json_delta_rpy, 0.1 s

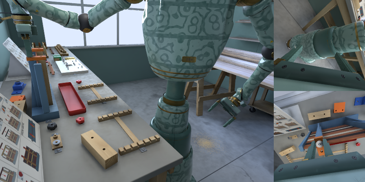R 101 -689 1100, 0 0 -100, -87 -49 0, 25. L -7 276 739, 30 -72 -62, -45 -68 58, 110. Base. Camera 847 -232 1258, -92 2 -39, 1 100 4

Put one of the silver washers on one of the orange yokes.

{"right": {"position": {"x": -0.3, "y": 0.3, "z": -0.6}, "grip": 0.00}}
